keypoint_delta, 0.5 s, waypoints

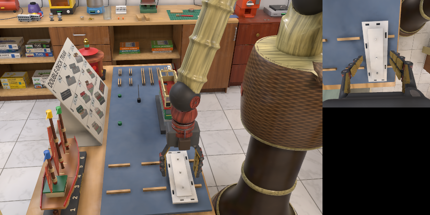R 67 671 644, 0 100 1, 100 -1 9, 90. Base. Camera 711, 1 56 83, 100 -1 0

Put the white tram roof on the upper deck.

R501506501527499501469501496 B500500500
